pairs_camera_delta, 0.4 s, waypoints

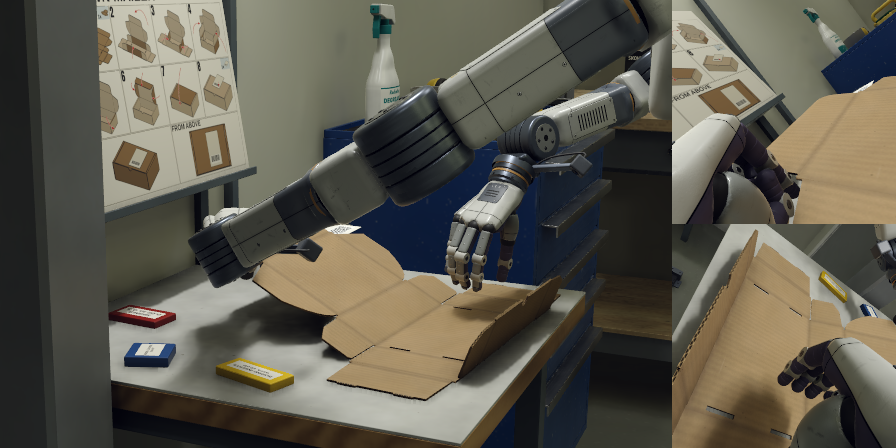R 222 77 1611, -6 98 19, -64 11 -76, 62, tips 15 10 125, 21 86 126, 4 89 125, -12 89 122, -27 88 110. L -123 56 1548, -2 57 82, 1 82 -57, 0, tips 21 -44 80, 18 -48 124, 6 -43 74, -10 -41 66, -22 -39 59. Base. Camera 477, 1 -98 -22

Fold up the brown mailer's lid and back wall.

R: position x=+41 y=-6 z=+54 rotation rx=-0.2 ry=+17.1 rz=+1.6 grip=-5 thumb thumb_x=+0 thumb_y=+0 thumb_z=+0 index index_x=+0 index_y=-1 index_z=+0 middle middle_x=+0 middle_y=-3 middle_z=+0 ring ring_x=+0 ring_y=-2 ring_z=+0 little little_x=+0 little_y=-2 little_z=+0 | L: position x=+0 y=+1 z=+0 rotation rx=+0.0 ry=+0.1 rz=+0.0 thumb thumb_x=+0 thumb_y=+1 thumb_z=+0 index index_x=+0 index_y=+0 index_z=+0 middle middle_x=+0 middle_y=+0 middle_z=+0 ring ring_x=+0 ring_y=+0 ring_z=+0 little little_x=+0 little_y=+0 little_z=+0 | base forward=+0 left=+0 turn_left=+0.0
